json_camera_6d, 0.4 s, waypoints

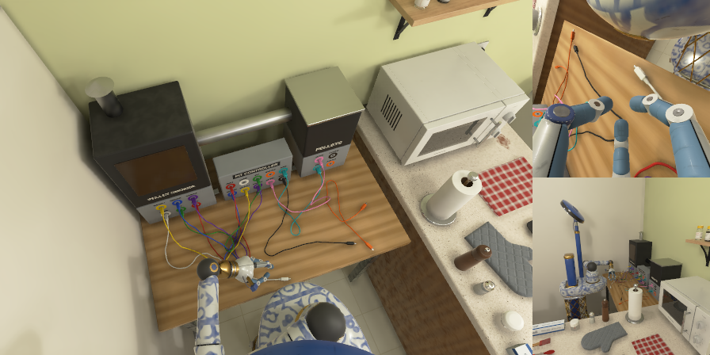R 2 339 1241, 76 16 63, -61 51 61, 24, tips 0 -20 146, 18 10 146, -18 10 146. Base. Camera 1335, -1 -49 -87
{"arm": {"position": [0.002, 0.339, 1.241], "rotation": [0.224, 0.847, -0.482, -0.614, 0.506, 0.605], "gripper": 0.024, "thumb": [0.000, -0.020, 0.146], "index": [0.018, 0.010, 0.146], "middle": [-0.018, 0.010, 0.146]}, "base": [0.000, 0.000, 0.000]}

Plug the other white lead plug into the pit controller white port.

{"arm": {"position": [0.011, 0.374, 1.252], "rotation": [0.072, 0.867, -0.493, -0.627, 0.424, 0.654], "gripper": 0.024, "thumb": [0.000, -0.019, 0.147], "index": [0.018, 0.010, 0.146], "middle": [-0.018, 0.010, 0.146]}, "base": [0.000, 0.000, 0.000]}
